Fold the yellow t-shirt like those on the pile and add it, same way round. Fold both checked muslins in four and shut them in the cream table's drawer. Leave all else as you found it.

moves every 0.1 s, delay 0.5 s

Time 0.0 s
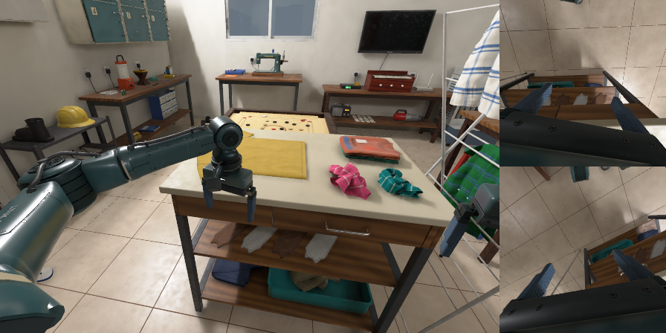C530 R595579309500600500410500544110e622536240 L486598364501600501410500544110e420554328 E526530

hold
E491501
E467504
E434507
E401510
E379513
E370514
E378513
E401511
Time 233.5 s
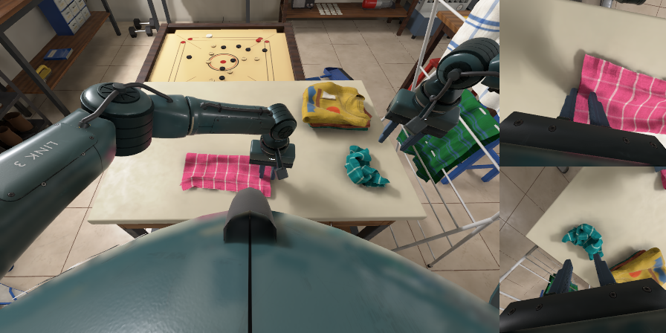C555 R584605340500599511413495549039e622525275 L511641341495600500401495509022e452557310 E500555

hold
L499502500500500500497
hold
L499503500500500500497
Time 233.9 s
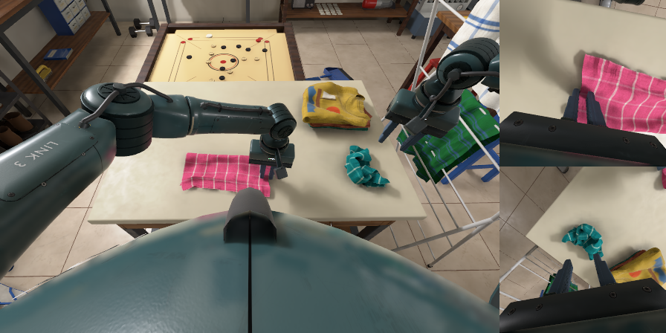C555 R584605340500599511413495549039e623525275 L511641341494600500401494509014e452557310 E500555

hold
hold
hold
L498502500
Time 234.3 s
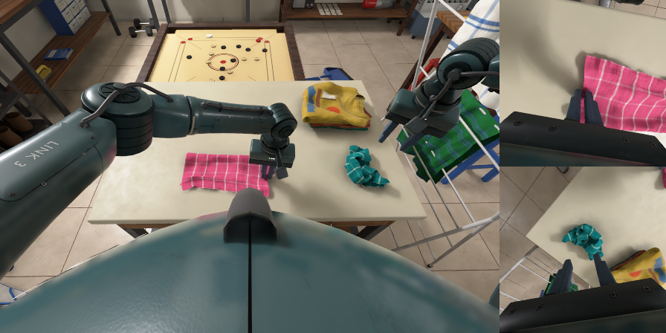C555 R584605340500599511413495549039e622525275 L511641341494600500401494509008e452557310 E500555

L497499500499500499500e494496501
L496496500499500497490e491494503
L495493500500500497500
L496492500500500497500
L497491500500500497500
L497490501500500497500
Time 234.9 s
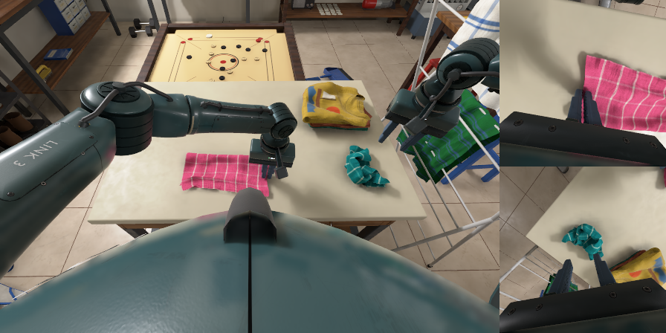C555 R584605340500599511413495549039e622525275 L510640341495600500401495509005e451556311 E500555

L497490501500499497500
L498493500
L498496500500500498500
L499498500
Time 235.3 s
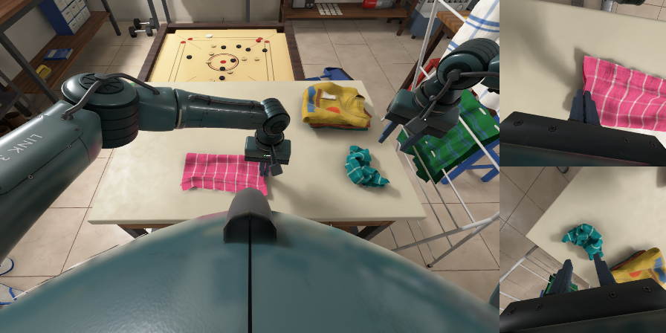C555 R584605340500599511413495549039e622525275 L509637341499600500400499510002e446554312 E500555

hold
hold
hold
hold
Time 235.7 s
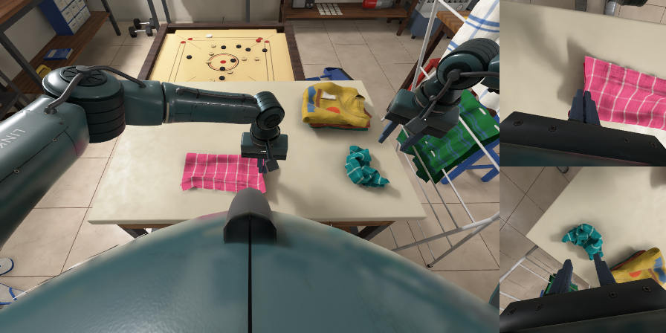C555 R584605340500599511413495549039e622525275 L508634341503600500400503509002e442552312 E500555

hold
L501500499
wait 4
L497495501499500499500
L493489501499500497500
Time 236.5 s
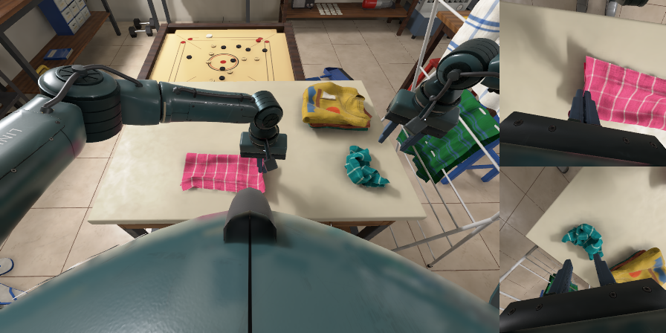C555 R584605340500599511413495549039e623525275 L508634341504600500400504509002e442552312 E500555

L490484501500500495500
L487481501499500494500
L485481501499500493500
L484483502499500493500
L482485502499500493500e470492495
L481487502499500492500e469494493
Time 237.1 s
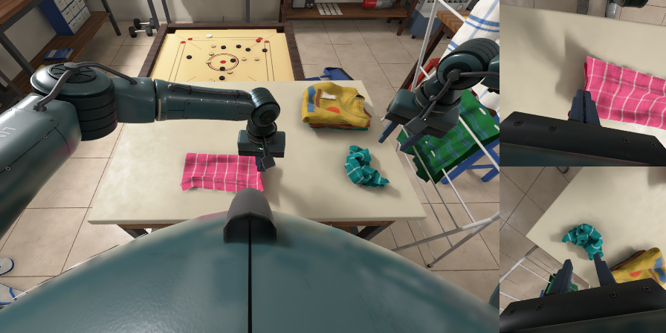C555 R584605340500599511413495549039e622525275 L506630341507600500401507509002e436550313 E500555

L480489502499500492500e469498491
L479491502499500492500e471500490
L478493502499500491500
L477497502499500491500
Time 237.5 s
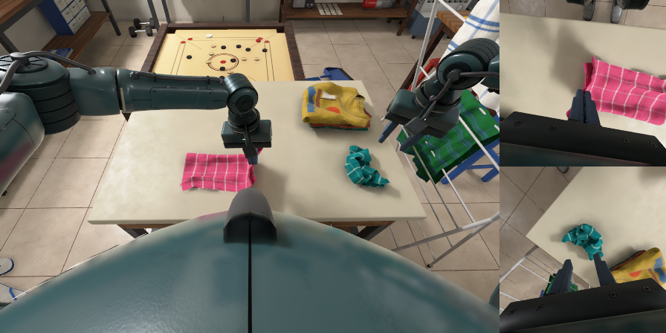C555 R584605340500599511413495549039e623525275 L499622342517599499402517509002e423547311 E500555

L477499502499500492500
L477499502499500492500
L477502502499500492500
L478506502499500492500
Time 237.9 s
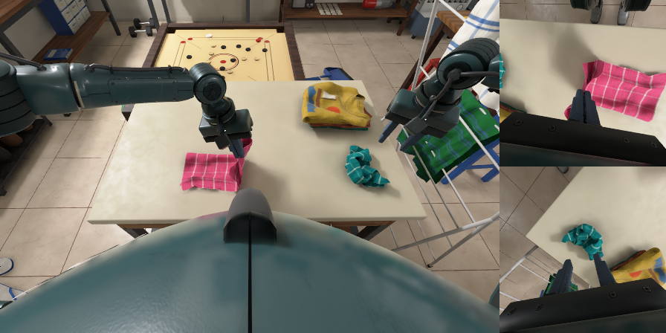C555 R584605340500599511413495549039e623525275 L490617343529596498405530509002e409546306 E500555

L478508502499500492500
L478509502499500492500
L479510502499500492500
L481513501499500493500
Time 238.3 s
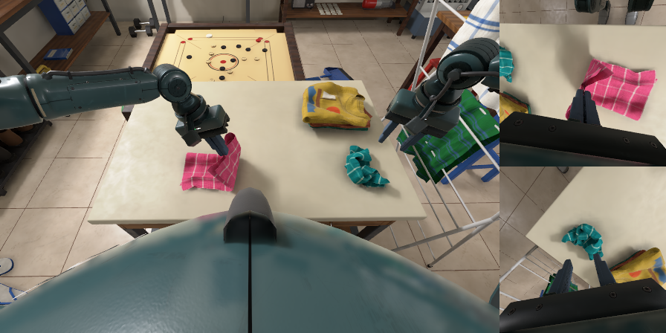C555 R584605340500599511413495549039e623525275 L479616344542591497410542508002e398549300 E500555

L481515501499500493500
L481515502499500493500e494508491
L482515502500500493500
L484515502500499494500
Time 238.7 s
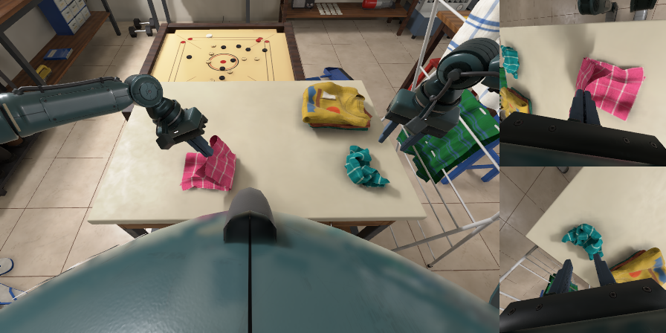C555 R584605340500599511413495549039e623525275 L469620344552585495415553508002e391554293 E500555

L487513501499499495500
L491509500499500497500
L496504500
hold
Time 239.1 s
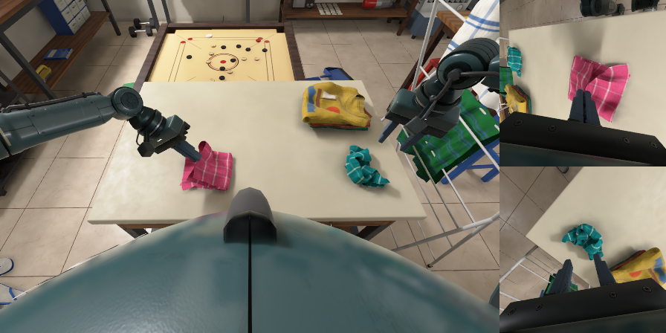C555 R584605340500599511413495549039e623525275 L461626345561579494422562507002e389559289 E500555

hold
hold
L499502500500500499500
L497504501
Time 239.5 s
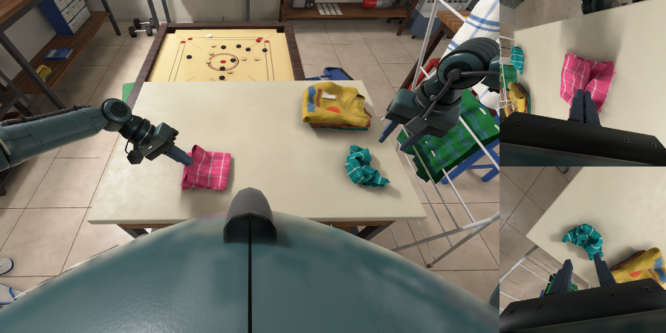C555 R584605340500599511413495549039e623525275 L456631346566575494426567506002e388562287 E500555

L495505501500500499500
L494505500500500498500
L493506500500500498500
L493506501
L495505501500500499500
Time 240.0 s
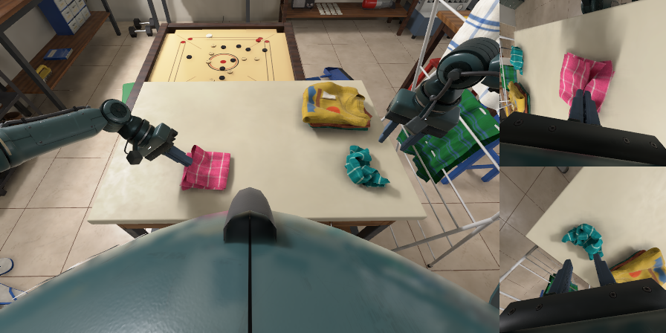C555 R584605340500599511413495549039e623525275 L455632346567574494426567506002e389562287 E500555

L497504500
L498502500
hold
hold
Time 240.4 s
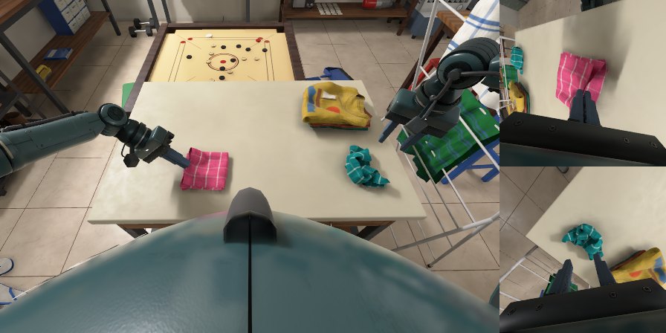C555 R584605340500599511413495549039e623525275 L453634346568573494428569506002e389564286 E500555

L500500500500500500516
hold
hold
hold
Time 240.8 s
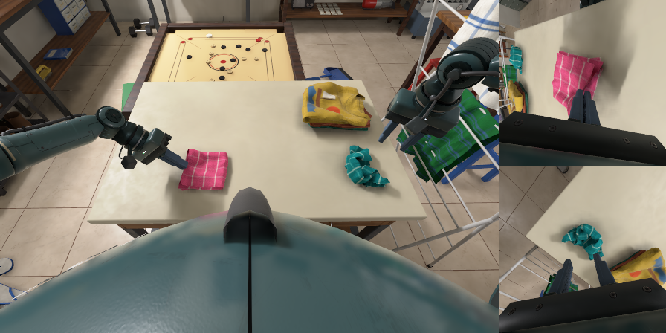C555 R584605340500599511413495549039e623525275 L451636346569572494428569506002e389565286 E500555

hold
hold
hold
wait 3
L494497500
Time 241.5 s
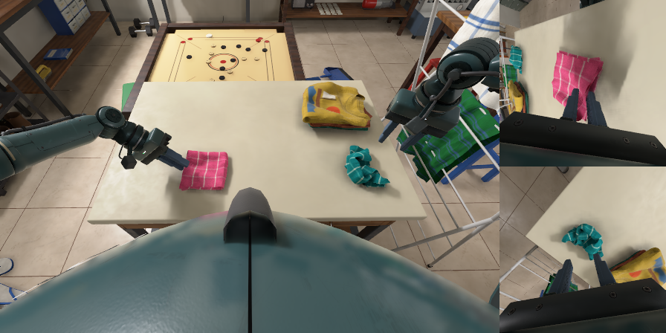C555 R584605340500599511413495549039e623525275 L451636346569572494428569506018e389565286 E500555

L488494501
L482491502
L480489502500500501500
L483483502500500506500
L488478502501500511500
L490476501501500512500e491476501
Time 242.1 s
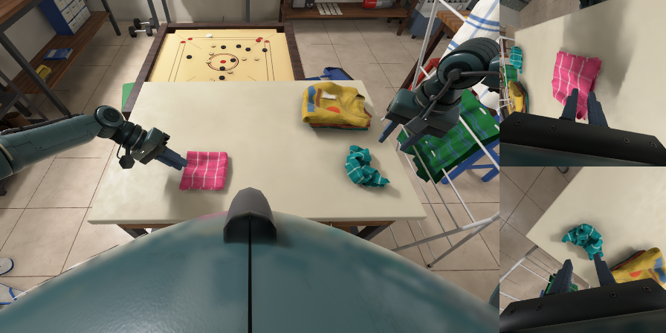C555 R584605340500599511413495549039e623525275 L449634346569572494428569506018e388564285 E500555

L491477501501500512500
L492483501501500510500
L495488500501500507500
L497494500
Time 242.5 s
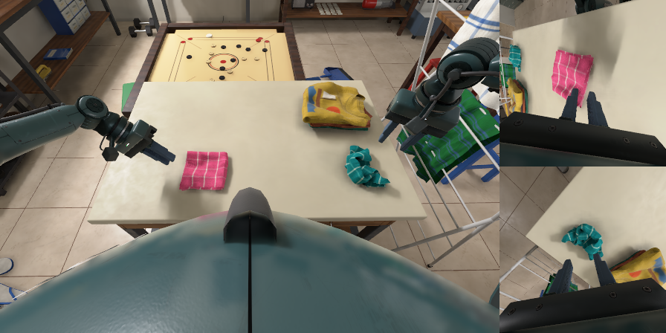C555 R584605340500599511413495549039e623525275 L441627347562578494422563507018e384558284 E500555

hold
hold
hold
hold
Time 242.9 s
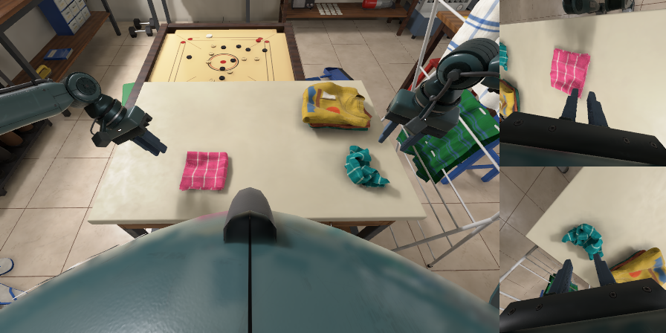C555 R584605340500599511413495549039e622525275 L438619347550587496414550508018e381551283 E500555

R501501500500504501514
R501502499500509502500
R502504497499513503500
R503505496499516503500
R504505497499518503500e505510493
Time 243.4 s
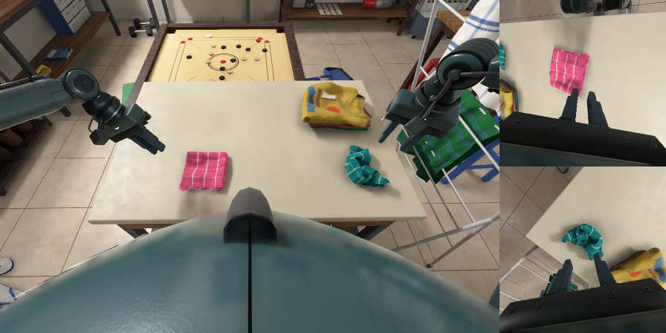C555 R584605340500599511413495549039e622525275 L438619347550587496414550508018e381551283 E500555

R504505497499518503500
R504505497499518503500
R503504497500518503500
R503505497500518503500
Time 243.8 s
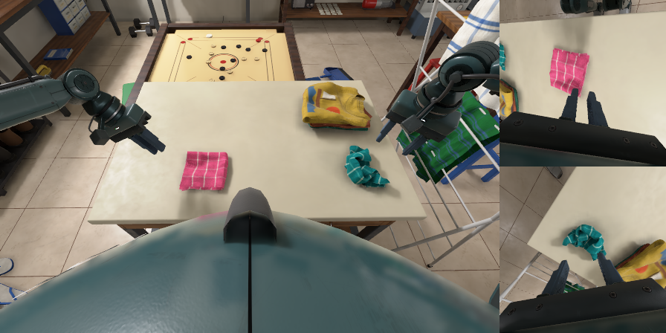C555 R585607339498600510424492564053e623526274 L438619347550587496414550508018e381551283 E500555

R503505497499518503500
R503505497499518503500
R503505496499518503500
R503505496500518503500
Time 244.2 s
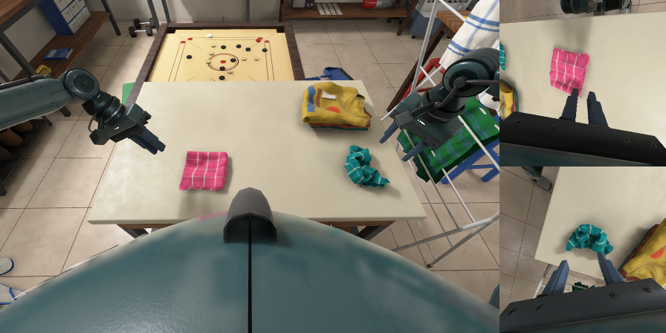C555 R587609338496599510445490583053e625529272 L438619347550587496414550508018e381551283 E500555

R503505497500518503500
R504506497499517503500
R505508497499517503500
R504509497499518503500e501499497
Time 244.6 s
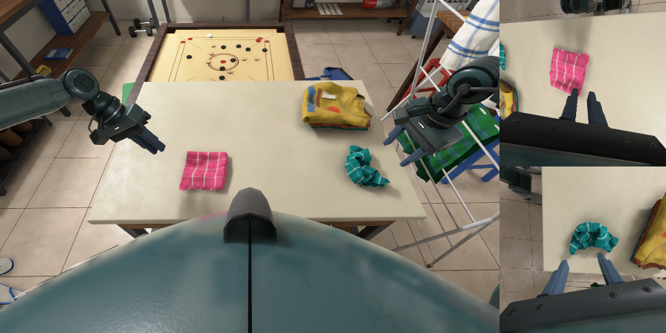C555 R588611336494599510471489595053e626531270 L438619347550587496414550508018e381551283 E500555

R504509497498518503500
R504509498498518503500
R504510497498518503500
R504509497499518503500
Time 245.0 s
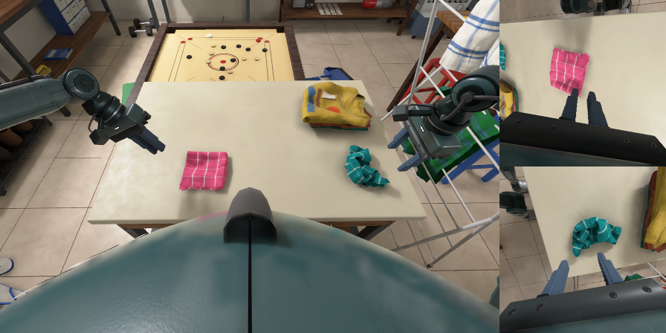C555 R590614335492599511498489599053e627532267 L438619347550587496414550508018e381551283 E500555

R504509497499518503500
R504510496499518503500
R504510497499518503500
R504510497498517503500
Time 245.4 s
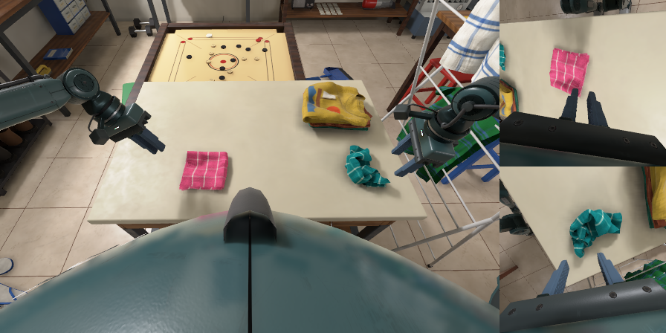C555 R592618333491599510526493596053e627532267 L438619347550587496414550508018e381551283 E500555

R504509497499516503500
R503507498499513503500
R502505498499509502500
R501502500500505501500
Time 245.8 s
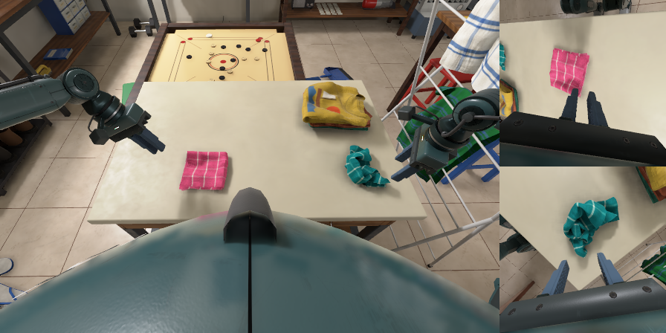C555 R593622332489599511552496585053e628534265 L438619347550587496414550508018e381551283 E500555

hold
hold
R498498504499500499488
R495496509498500498500
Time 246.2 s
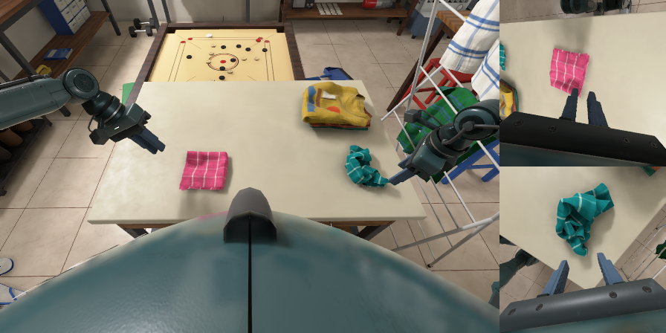C555 R595625331487598512569500573053e628535264 L438619347550587496414550508018e381551283 E500555

R492493515498500497500
R491492519497500497500e488493524
R490495521498500498500
R490499520498500498500
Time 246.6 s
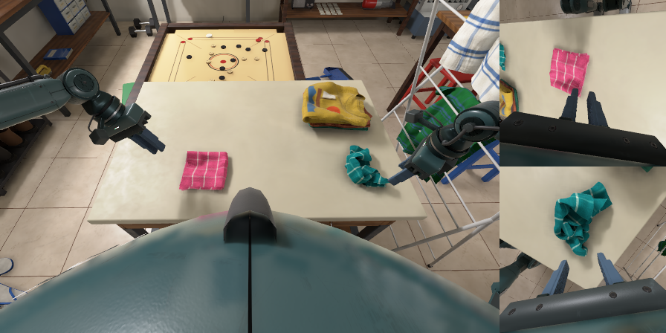C555 R595625332488599512570500572049e628535265 L438619347550587496414550508018e381551283 E500555

R490503519
R489506519
R492506516
R494504511
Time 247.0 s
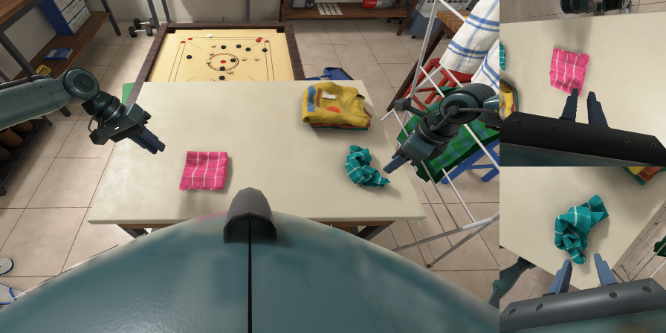C555 R591623340492599508570500572041e623533275 L438619347550587496414550508018e381551283 E500555

R497502505
hold
hold
hold
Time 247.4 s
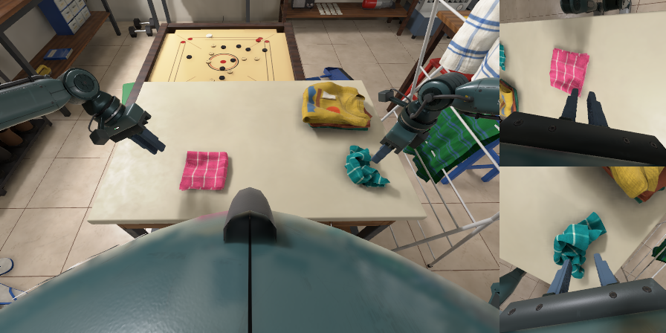C555 R587625348493599507570500572041e618535284 L438619347550587496414550508018e381551283 E500555

hold
R501500500
hold
R501500500
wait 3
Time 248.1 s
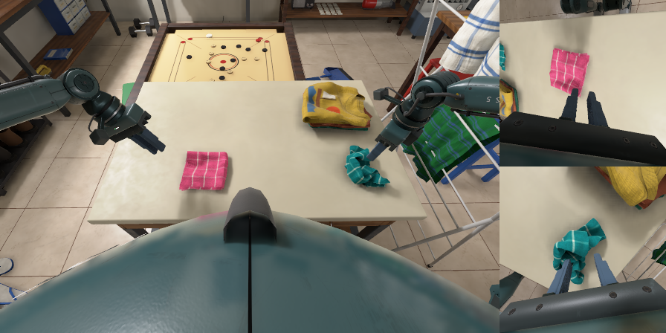C555 R586625349493599507570500572041e617535285 L438619347550587496414550508018e381551283 E500555

R499503501500500500509
R498506503
R498509504
R498512503
R497513503
R497513502
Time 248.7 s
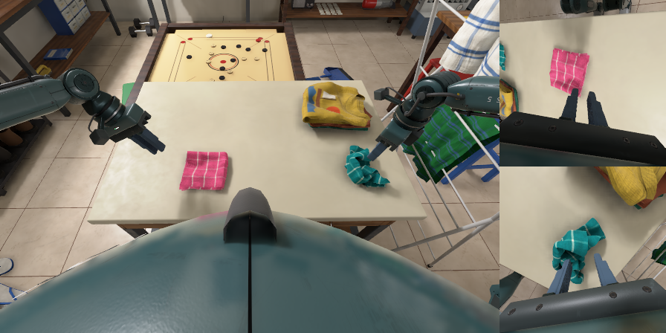C555 R586625349493599507570500572042e617535285 L438619347550587496414550508018e381551283 E500555

R499510502
R499507501
hold
R500501500
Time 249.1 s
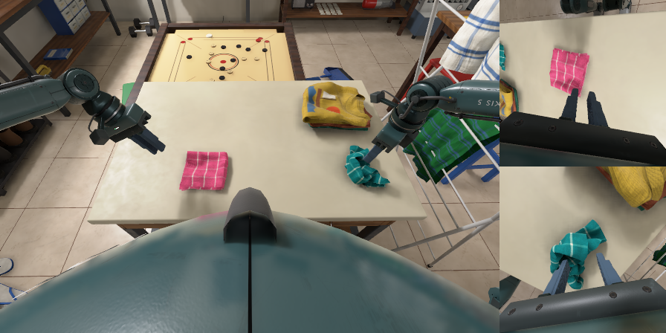C555 R585630350493599507570500572050e615538287 L438619347550587496414550508018e381551283 E500555

hold
hold
R500500500500500500493
hold
